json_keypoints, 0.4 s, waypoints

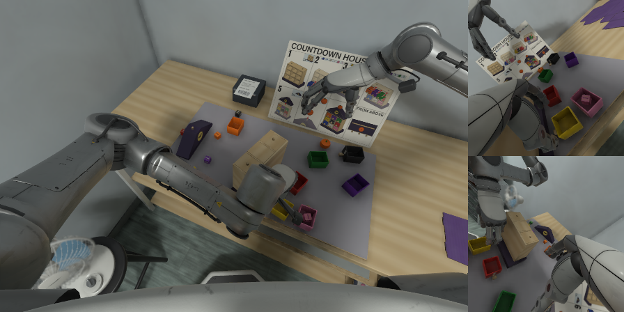R 573 -288 242, 0 0 -100, 26 96 0, 104, tips 9 -10 133, 25 112 135, 6 113 135, -11 113 131. L 383 -145 103, -1 0 -100, -77 63 1, 65, tips 12 -10 134, 26 -92 136, 7 -92 135, -11 -43 72. Base. Head -2 55. Camera 127 -5 687, 56 -2 -83, -3 -100 0
{"right": {"points": [573.1, -287.9, 361.7, 556.5, -347.4, 241.7, 589.0, -228.1, 241.7], "thumb": [8.7, -10.1, 133.0], "index": [24.9, 112.4, 134.9], "middle": [6.5, 112.8, 135.3], "ring": [-11.4, 113.2, 131.3]}, "left": {"points": [384.9, -145.2, 223.1, 350.4, -118.5, 103.5, 416.5, -172.5, 102.8], "thumb": [12.0, -10.3, 134.1], "index": [25.5, -91.8, 135.7], "middle": [6.7, -91.8, 135.2], "ring": [-10.7, -43.3, 71.5]}, "base": [0.0, 0.0, 0.000], "head": [-0.034, 0.969]}

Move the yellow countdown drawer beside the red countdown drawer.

{"right": {"points": [573.0, -288.3, 361.4, 556.4, -347.7, 241.4, 588.9, -228.4, 241.5], "thumb": [8.8, -9.9, 133.1], "index": [24.9, 112.2, 134.9], "middle": [6.5, 112.7, 135.4], "ring": [-11.4, 113.0, 131.4]}, "left": {"points": [379.5, -149.2, 195.5, 345.9, -122.3, 75.6, 412.7, -175.6, 75.4], "thumb": [12.4, -10.6, 134.1], "index": [25.5, -91.4, 135.7], "middle": [6.7, -91.4, 135.2], "ring": [-10.7, -43.1, 70.9]}, "base": [0.0, -0.1, 0.000]}
